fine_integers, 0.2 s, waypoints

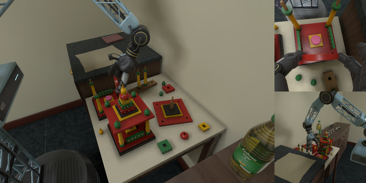R 606 80 896, -49 12 -86, 14 99 6, 81, tips 0 -53 176, 30 95 176, 0 51 178, -30 95 176. Base. Camera 504 -579 1364, 24 74 -63, 93 -36 -7
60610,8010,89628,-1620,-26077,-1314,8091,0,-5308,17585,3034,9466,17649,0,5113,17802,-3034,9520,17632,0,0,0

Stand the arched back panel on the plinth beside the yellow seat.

60611,7971,87311,-254,-26095,-941,6598,0,-4072,17485,3034,9477,17568,0,3329,17614,-3034,9512,17638,11,0,1
